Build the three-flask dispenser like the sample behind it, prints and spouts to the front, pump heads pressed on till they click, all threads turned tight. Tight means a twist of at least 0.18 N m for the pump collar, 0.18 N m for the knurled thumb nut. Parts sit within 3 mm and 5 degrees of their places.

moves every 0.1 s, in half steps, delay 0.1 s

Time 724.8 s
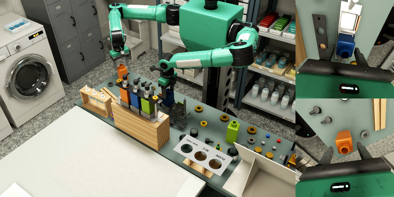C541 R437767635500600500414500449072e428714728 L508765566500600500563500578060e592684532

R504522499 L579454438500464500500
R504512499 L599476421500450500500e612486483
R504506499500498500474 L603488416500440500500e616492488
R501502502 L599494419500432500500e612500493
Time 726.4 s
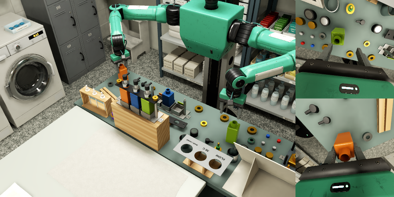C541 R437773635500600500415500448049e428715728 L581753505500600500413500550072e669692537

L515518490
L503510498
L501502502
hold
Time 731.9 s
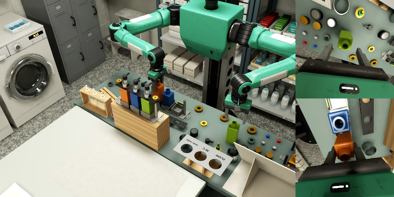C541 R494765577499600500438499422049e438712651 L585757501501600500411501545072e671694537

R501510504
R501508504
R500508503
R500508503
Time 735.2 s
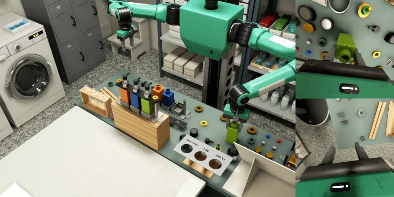C541 R448734639500600499439500421060e428705727 L585772501499600500411499546049e671700536

R475522534
R490520517
R497512507
hold
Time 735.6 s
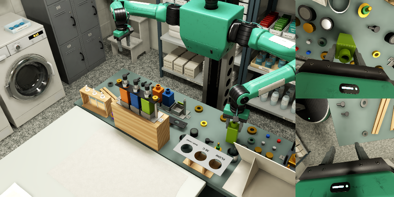C541 R445738644500600500439500421060e430707733 L585772501499600500411499546049e670700536

hold
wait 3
R503500500
hold
hold
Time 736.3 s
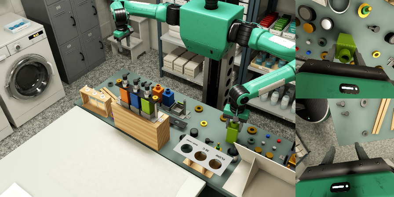C541 R445738644500600500439500421060e430707733 L585772501499600500411499546049e670700536

R501498502
hold
L501496502
L501486502
L501470502
L501444502
L498420504
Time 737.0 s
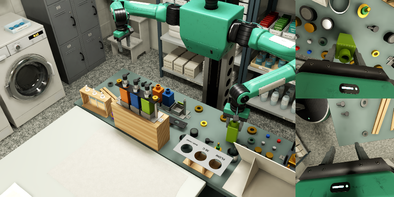C541 R445738644500600500439500421060e430707733 L585768501499600500411499546049e671699536

L489402512500506500500
L473400524500514500500e481464497
L445424548499532498500e459460487
L421452569499550498500e442462480
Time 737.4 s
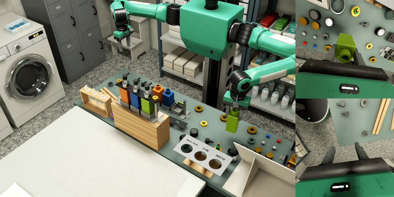C541 R445738644500600500439500421060e430707733 L582751503499600500413499550049e670694537

L410468577500564500500e434464478
L412470576501572502500e429468479
L418472574501576502500e429470481
L423474571500576500500
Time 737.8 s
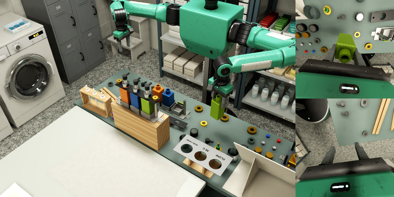C541 R445738644500600500439500421060e430707733 L564743518500600500443500582049e657687532

L423474568500576500500
L423474568501576502500
L421474569501576502500
L420474570501576502500e410476497
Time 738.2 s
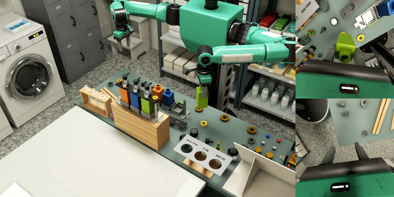C541 R445738644500600500439500421060e430707733 L547737533500600500497500600049e641682529

L415480574498572501500
L413490578498568501500
L424524570500552500500
L442560553501536502500
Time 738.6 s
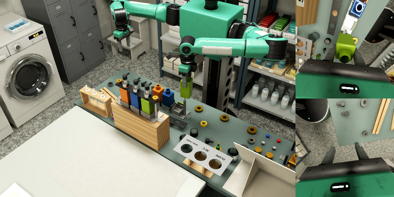C541 R445738644500600500439500421060e430707733 L527734551500600500553500585049e616678529

L471586528501518502500e455534492
L494596509e476538490
L506586501
L504568499
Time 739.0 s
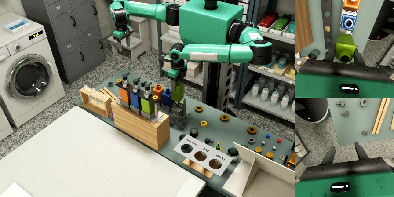C541 R444738644500600500439500421060e430707733 L521750556500600500563500578049e609683528

L503544500
L504526502
L503510500
hold
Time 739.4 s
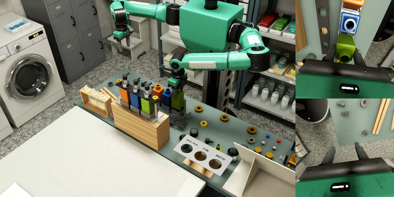C541 R444738644500600500439500421060e430707733 L521761556500600500562500578049e608689526

hold
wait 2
L504498499
L506498498
hold
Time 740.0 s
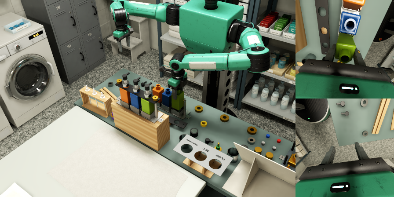C541 R444738644500600500438500421060e430707733 L521762556500600500562500578049e608689526

hold
hold
L503502500
L503504500
L506508501500502500500
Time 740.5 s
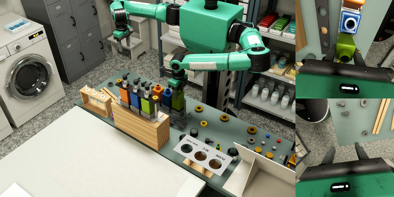C541 R444738644500600500439500421060e430707733 L521762556500600500562500578049e608689526

L504508502
L503510500
L502508499
L503508500
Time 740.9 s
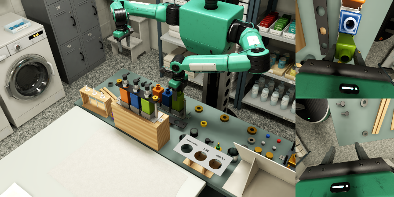C541 R444738644500600500439500421060e430707733 L521764556500600500563500578049e608690526

L503508500
L503510500
L503510500
L503510500
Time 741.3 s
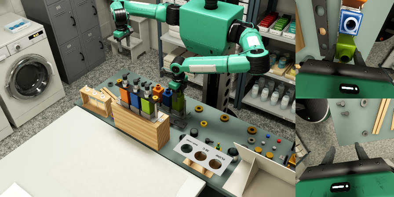C541 R445738644500600500439500421060e430707733 L521767556500600500563500578049e608692526

L503510500
L503510500
L503508500
L503508500
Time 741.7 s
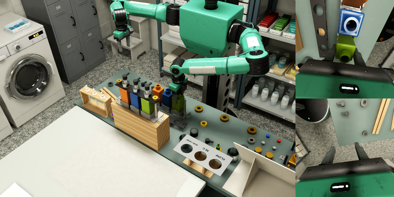C541 R444738644500600500439500421060e430707733 L521769556500600500563500578049e607693526

L503508500
L503508500
L503506500
hold
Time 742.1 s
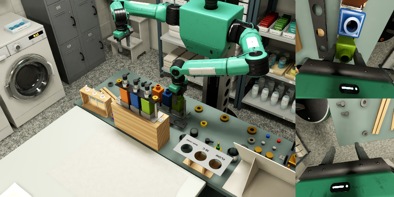C541 R444738644500600500439500421060e430707733 L521771556500600500563500578049e607694525

hold
L503498500
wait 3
R509498489 L503498500500500500511
R518498473
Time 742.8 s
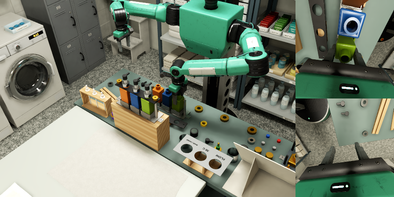C541 R445738644500600500438500421060e430707733 L521771556500600500563500578049e607694525

R529498448 L503488500
R541500425 L504472499
R553508405500498500500 L504440499
R559516393e485488374 L509416496501498502492
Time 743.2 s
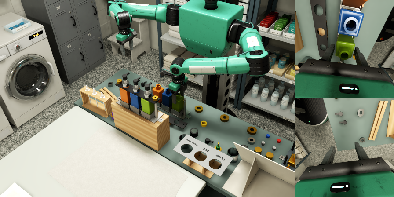C541 R452739629500600500439500421060e426705715 L521765556500600500563500578060e608691526

R562522389 L539418475501490502500
R560524390498498501500 L578442451500482500500e589478499
R562524389498496501500 L601476435500474500500e611496498
R562524389 L607504430500468500500e618514501
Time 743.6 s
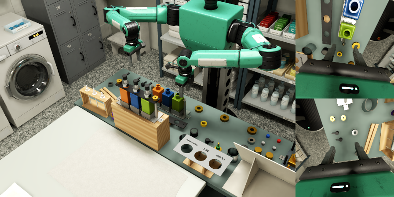C541 R463744608500600500440500420060e425704694 L532752549499600500556500583052e620687526

R560526387500498500500 L611520428500462500500e617526507
R557526390500496500500 L609522429499460498500
R558526391 L609522429499456498500
R557526390497498500500 L609522429500454500500
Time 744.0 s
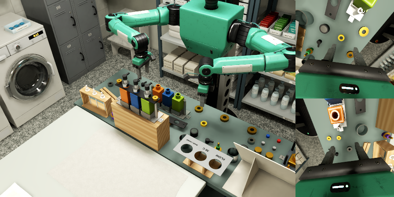C541 R476749583500600501442501419060e430704667 L555757533499600500530500595052e645691528

R557524390497498500500 L607522430500456500500e595528531
R556526391498498501500 L607522430499456498500
R553534395498498501500 L607520430499456498500
R551546401 L607522430499458498500
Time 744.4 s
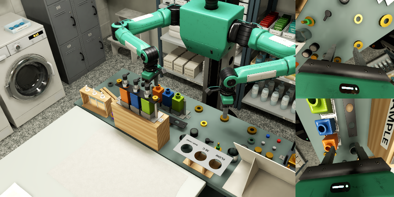C541 R490756557500600501443501418060e446708638 L581762515499600500493500600052e672700537

R538564425 L606522431499462498500
R523582450 L603524431499466498500
R507580475 L593534440499474498500
R499570496 L576546452499482498500
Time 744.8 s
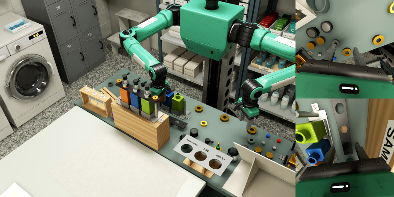C541 R496770545500600501443500418060e454713629 L600768502499600500470500595052e683706543

R495548503 L544558472497490500500
R497528502 L514562493e496504498
R498512504 L500548503e489498491
L500528503500500500500
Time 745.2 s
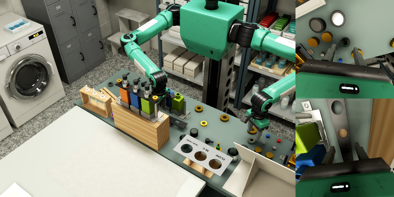C541 R496780544500600500443500418060e455720628 L608781496500600499464500593052e687709546

L501512504
hold
hold
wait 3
R498498504 L495496503
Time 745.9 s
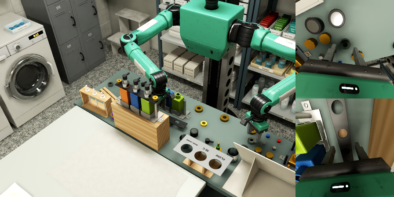C541 R496780544500600500443500418060e455720628 L609783496500600500464500593052e687709546

hold
L498496504
hold
hold
R500510503500498500500
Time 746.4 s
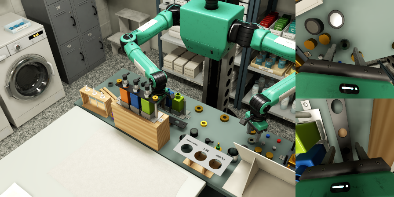C541 R496780545500600500443500418060e455720629 L608783497500600500464500593052e686709546

R500524503
R501530502499498498500
R501528502
R500522503
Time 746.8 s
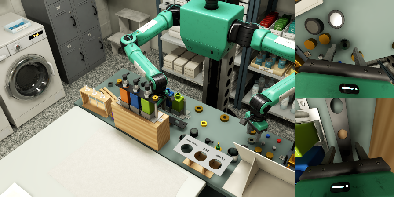C541 R496784544500600500444500417060e455722629 L608783497500600500464500593052e686709546

R500512503
R500504503
hold
hold
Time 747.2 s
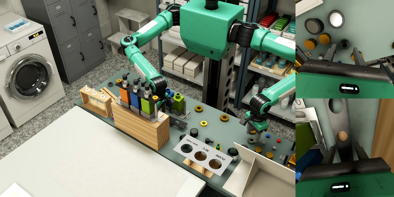C541 R496788544500600500445500417060e456724629 L608783497500600500464500593052e686709546

R500498503500500500477
hold
hold
hold
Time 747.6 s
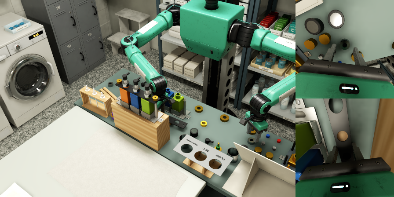C541 R496788544500600500445500417043e456724629 L608783497500600500464500593052e686709546

hold
R501498504500500500493
hold
R500498503
hold
R500490503
R500478503
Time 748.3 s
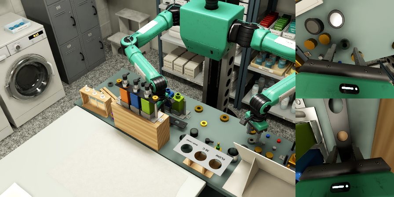C541 R496788545500600500445500417043e456724629 L608783497500600500464500593052e686709546

R500452503
R500420503
R501394504
R501378504
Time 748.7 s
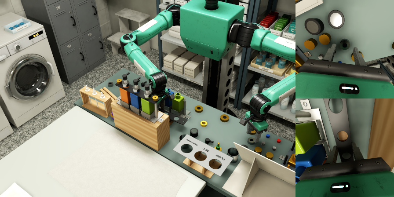C541 R496775545500600500445500417043e455716629 L608783497500600500464500593052e686709546

R505380525495500503500
R512396562489504508500
R518432592482508513500
R519468608477510516500
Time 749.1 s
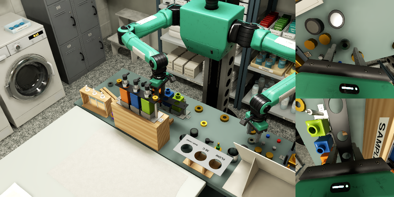C541 R497754550497600496444495417043e451706633 L608783496499600500464500593052e686709546

R518502600480508514500
R514526576487506509500
R509536548495504506500
R505534521
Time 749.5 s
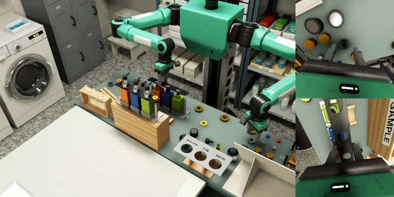C541 R500752570487597482441477423043e442703645 L608783497499600500464500593052e686709546

R502520506
hold
R501500504
hold
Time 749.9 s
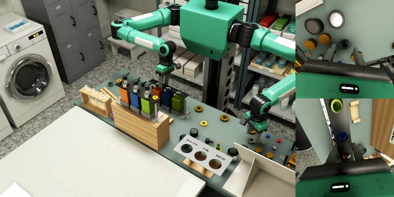C541 R501757572485597482440476423043e441705645 L608783496500600500464500593052e686709546

hold
R500500503499500498500
R500504503
R500506503
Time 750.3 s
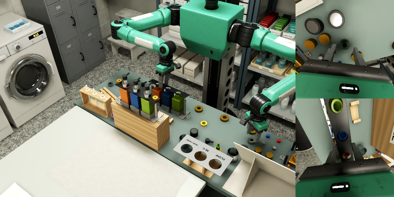C541 R501758572486597481440476424043e441706646 L608783497499600500464500593052e686709546

R500506503
R498504501
R497502500
R497498500
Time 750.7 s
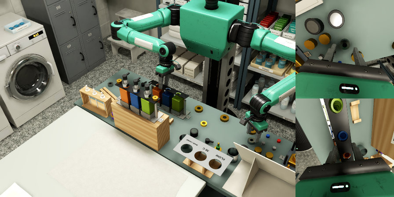C541 R501759572486597481440476423043e441707646 L608783497500600500464500593052e686709546

R497498500
R497498500502500496500
R498500501510502490500
R500500503515502487500
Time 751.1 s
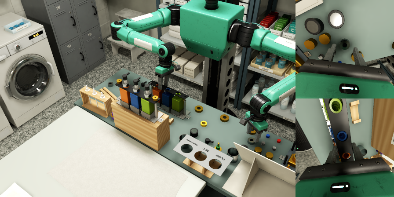C541 R500759571489598484439481423043e441707646 L608783497500600500464500593052e686709546

R500500503517500486500
R500500503515500487500
R500500503515500487500
R501500504510500490500
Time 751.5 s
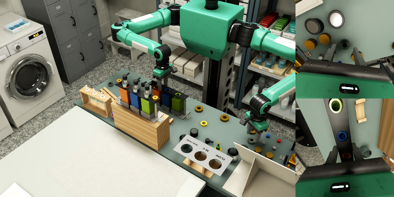C541 R501760571497600495438495422043e441709645 L608783497500600500464500593052e686709546

R501500504505500497500
R501502504
R501506504
R501510504
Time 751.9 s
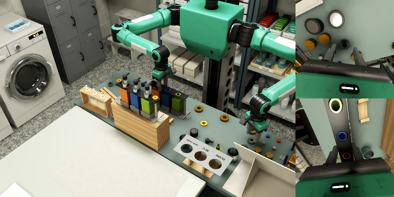C541 R501760571501600499438499422043e442710644 L608783497500600500464500593052e686709546

R500512503
R500512503
R500512503
R500510503
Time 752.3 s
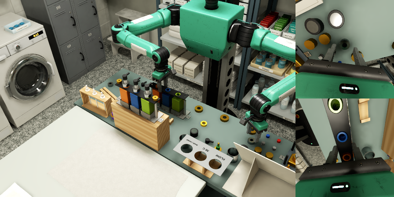C541 R501763571500600499438499422043e442712644 L608783497500600500464500593052e686709546

R500506503500500500500
R500506503
R500506503
hold
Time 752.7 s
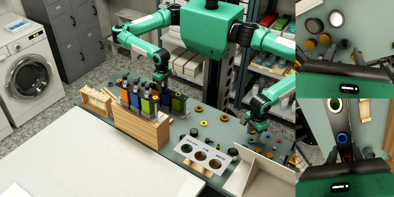C541 R501764571499600500438499422043e442712644 L608783497499600500464500593052e686709546

R501502502
hold
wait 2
R500500503499500498511
hold
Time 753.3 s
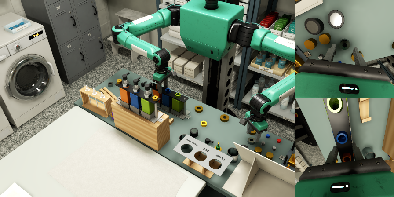C541 R501765571499600500438499422045e442712644 L608783497500600500464500593052e686709546

hold
hold
R502490503
R502480503
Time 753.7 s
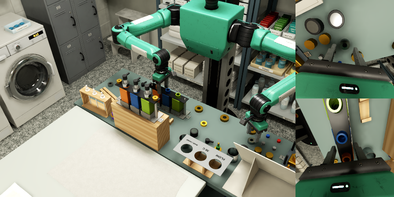C541 R501765571500600500438500422054e442712644 L608783497500600500464500593052e686709546

R498462511499498498500
R489444527500494500500
R477446555500482500488
R464466588500466500500
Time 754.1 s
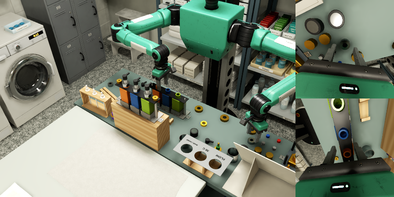C541 R500758573500600499439500421054e441709646 L608783496499600500464500593052e686709546

R456494611500454500500e449498599
R453514618500448500500
R456532611500452500500
R460550601502462499500
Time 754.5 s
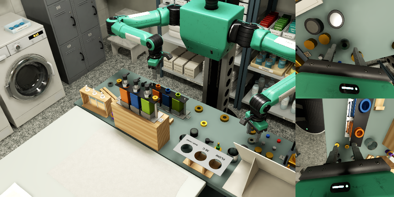C541 R492755594501600499466499406042e431708665 L608783497500600500464500593052e686709546

R473570573503474500500
R486592536
R497594509
R500582503
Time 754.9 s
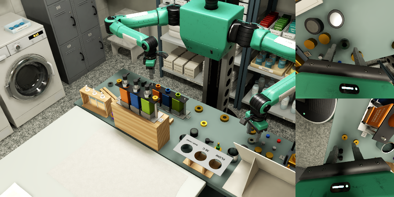C541 R486772609501600500485500401042e426719681 L608783497499600500464500593052e686709546

R501556502
R501534502
R500518503
hold
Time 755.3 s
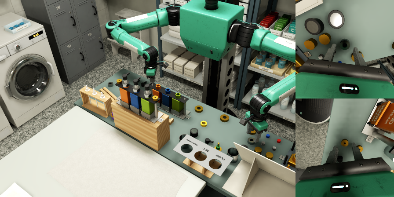C541 R486783609501600501485501401042e427724681 L608783497500600500464500593052e686709546

R500500503
hold
hold
R500512503e500502500
R498524501498500501500e500504500
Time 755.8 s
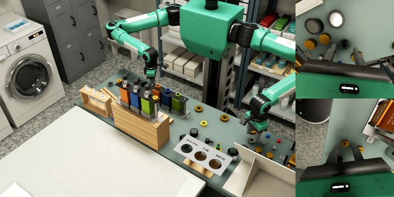C541 R486784609501600500485501401042e427724681 L608783497500600500464500593052e686709546

R500532500
R501530502
R500522503
R500512503
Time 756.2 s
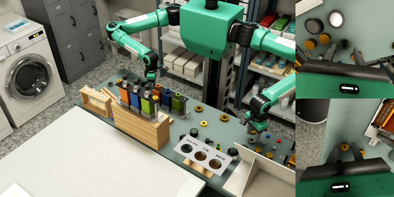C541 R486790609500600500485500401042e427726681 L608783497500600500464500593052e686709546

R500506503
hold
hold
R501498504500500500477
